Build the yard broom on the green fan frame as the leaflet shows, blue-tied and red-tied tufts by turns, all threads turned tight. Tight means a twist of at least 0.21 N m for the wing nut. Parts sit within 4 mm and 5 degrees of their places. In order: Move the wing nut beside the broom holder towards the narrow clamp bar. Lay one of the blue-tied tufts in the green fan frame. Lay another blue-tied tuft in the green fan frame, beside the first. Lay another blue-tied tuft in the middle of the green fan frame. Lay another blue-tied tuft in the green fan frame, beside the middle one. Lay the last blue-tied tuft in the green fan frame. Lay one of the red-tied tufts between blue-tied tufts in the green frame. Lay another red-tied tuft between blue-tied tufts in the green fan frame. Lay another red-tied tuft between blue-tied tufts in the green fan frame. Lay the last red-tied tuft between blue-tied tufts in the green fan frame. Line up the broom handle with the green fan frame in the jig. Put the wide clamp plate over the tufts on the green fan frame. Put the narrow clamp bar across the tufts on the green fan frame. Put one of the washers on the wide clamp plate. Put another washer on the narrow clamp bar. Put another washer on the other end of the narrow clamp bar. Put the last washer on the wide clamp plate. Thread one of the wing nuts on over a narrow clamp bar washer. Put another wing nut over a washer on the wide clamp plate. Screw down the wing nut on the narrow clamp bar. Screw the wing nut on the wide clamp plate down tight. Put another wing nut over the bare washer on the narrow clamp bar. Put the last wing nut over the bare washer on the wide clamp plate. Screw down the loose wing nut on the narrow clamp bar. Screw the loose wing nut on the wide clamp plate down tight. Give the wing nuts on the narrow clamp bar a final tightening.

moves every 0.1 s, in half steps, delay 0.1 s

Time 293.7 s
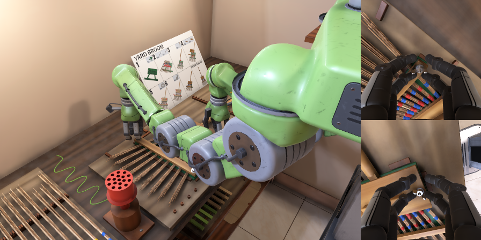C537 R535672455499600500537501407013t519485647i518515647m482515647r482483647e599632418 L457672458501600500510500599014t518515647i518485647m482486646r482507644e500622396

R502500485499596498500r500503499e505502496 Lr500506503
R502500485499592498500e505500496 Lr500508503
R501500489500572500500e503500497
R500500492500548500500e502500499 Lm500505499
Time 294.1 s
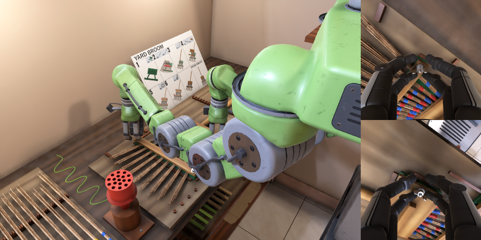C537 R535672452500600501475500403013t519485647i518515647m482515647r482485646e600632417 L457672458501600500511500599014t518515647i518485647m482486646r482513646e500623396

R500500494500524500500
Lm500504499
hold
Lm500504498
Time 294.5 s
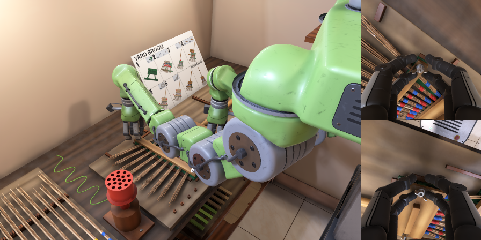C537 R535672452499600501464500407013t519485647i518515647m482515647r482485646e600632417 L457672458501600500511500599014t518515647i518485647m482486647r482514646e500623396

R499500498499506498500 L489498499501500502500t500502500i500498500m500502498r500503500
R494500493500540500500e496498501 L488498495501492502500t500508500i500493500m500495499r500508500
R490500488500578500500e494498502 L486496494501484502500t500513500i500487500m500488499r500513500
R488498487500600500500e494498502 L488496493501488502500t500512500m500485500r500512500
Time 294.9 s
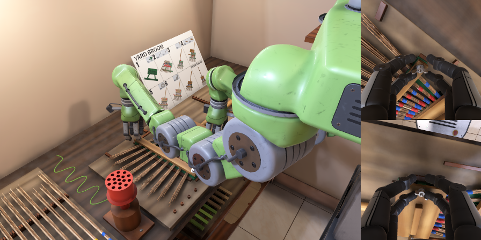C537 R534672451500600501438500421013t519485647i518515647m482515647r482485646e599632417 L457672458501600500505500600027t518522647i518479647m482484645r482521647e500623396

R486498487500600500500e492500502 Lm500482501
R489498491500580500500e490502503 Lm500483501
R492498494500554500500r500500501e492502502 L490496493501500502500m500482502
R495498497501526502500 Lm500487501
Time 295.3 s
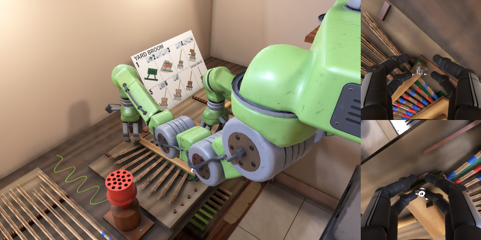C537 R532672450500600500405501469013t519485647i518515647m482515647r482485646e598631418 L455672457500600500503500600042t518529647i518472647m482468645r482529647e499623395

R499498498501508502500 Lm500500501
L502494499500494500500m500506501
R501500498r500501499 L503490497500486500500
Rr500501499 L503486495501476502500
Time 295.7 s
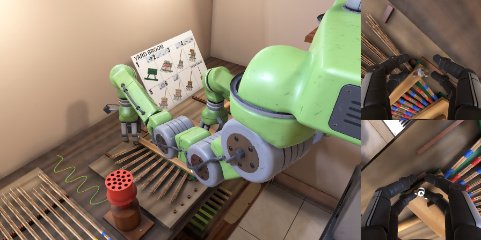C537 R531672450500600501404500472013t519485647i518515647m482516647r482485647e598632417 L455671457500600500498500600042t518529647i518471647m482469647r482529647e499623395

L502482491500468500500m500502500
Rm500498499 L502480491500462500500
L502480491500462500500
Rr500502499 L503486495500476500500
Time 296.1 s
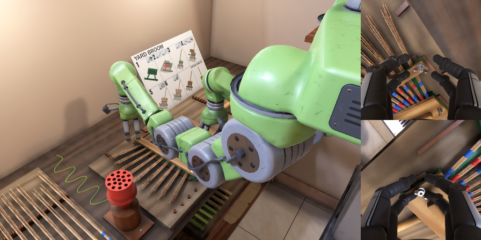C537 R531672449500600501404500472013t519485647i518515647m482515647r482484647e598632417 L455668456500600500475500597042t518529647i518471647m482470647r482529647e499623395

hold
L501498498500498500500
hold
L501498498
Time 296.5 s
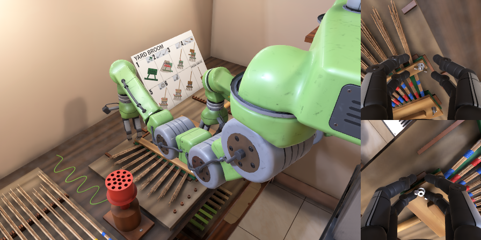C537 R531672449500600501404500472013t519485647i518515647m482515646r482485646e598632417 L455667456500600500468500595042t518529647i518471647m482470647r482529647e499623395

R499498498500508500500 Lt500496500i500503500m500503500r500497500
R496498499500544500500e493496504 Lt500491500i500509500m500509500r500492500
R489498499500582500500e487496506 Lt500487500i500513500m500512500r500488500
R485498500500600500500r500502500e485498506 Lt500494500i500508500m500509500r500491500
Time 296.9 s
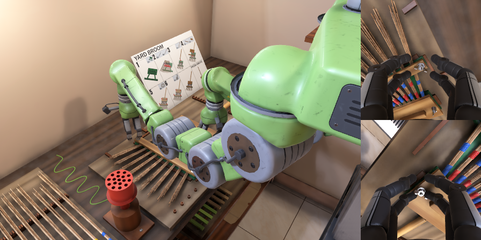C537 R530672449500600500400500502013t519485647i518515647m482516647r482485646e597631418 L455667456500600500468500595027t518521647i518478647m482477647r482523647e499623395

R486498502501600502500e485500506 Lt500492498i500511497m500511497r500489497
R490500503501580502500m500497500e489500505 Lt500497500i500503500m500502500r500498500
R494498502500554500500e491500505 Lt500496499i500505499m500504499r500496499
R498498501500526500500 Lt500490496i500514495m500514495r500486495
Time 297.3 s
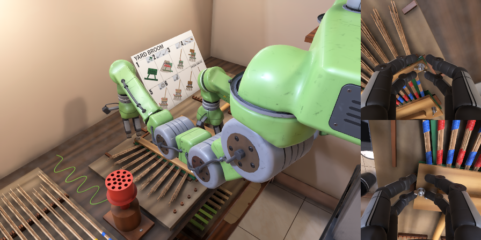C537 R528672450500600500418500557013t519485647i518515647m482516647r482485647e595631419 L455667456500600500468500595013t518515646i518486646m482484646r482516646e499623395

Rm500497499 L503498497500494500500t500498500i500502500m500502500r500499500
R502500499501502502500 L504498493500464500500t500502501i500496501m500498501r500502501
Rr500503499 L507498490500430500500m500493503r500507503
Rm500497499 L509504487500414500500r500504502
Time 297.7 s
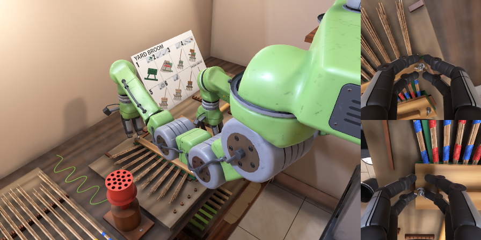C537 R527672450500600501420499560013t519485647i518515647m482515647r482484647e595631419 L456667455500600500445500583011t518514646i518487646m482487646r482513646e500624394

L509510489500416500500i500498501
L508518493500446500500
L503522497500488500500
L497516503500548500500
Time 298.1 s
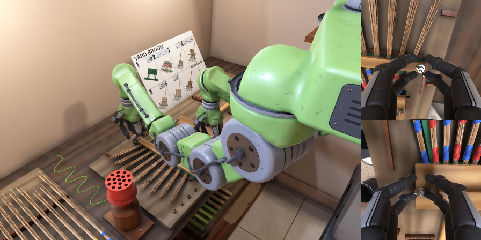C537 R527672450500600501420499560013t519485647i518515647m482515647r482485647e595631419 L457670453500600500417500555014t518514646i518485647m482486646r482515647e501627393

L490506509500590500500
Rm500496499 L492502509500584500500
Rm500496498r500503499 L497502505500556500500
L501500502500534500500
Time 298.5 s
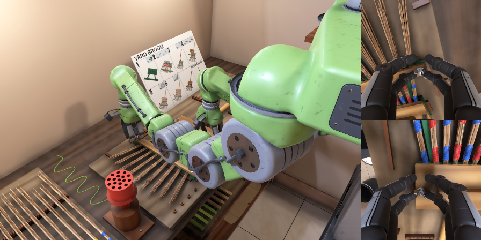C537 R527672450500600501420499560013t519485647i518515647m482515647r482485647e595631419 L455671455500600500458500591014t518515646i518485647m482484647r482516647e500625394

L500500500501522502500m500501500
Lr500497499
Lm500502500r500493498
L499500496500502500500m500503500r500492498
